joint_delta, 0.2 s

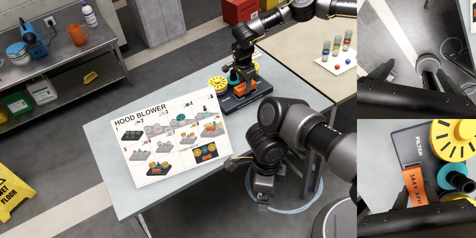R joints 93 21 -116 57 -70 16 84, 649 -293 87, 0 0 -100, 70 -71 0, 39. L joints -42 137 48 110 -73 29 148, 481 365 318, 0 0 -100, 0 -100 0, 110. Torso joints 811. Base. Camera 431 816 1100, 33 -62 -71, -94 -29 -19

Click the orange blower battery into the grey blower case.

R498500502496502504499490 L500499500500500500500500 B500500500
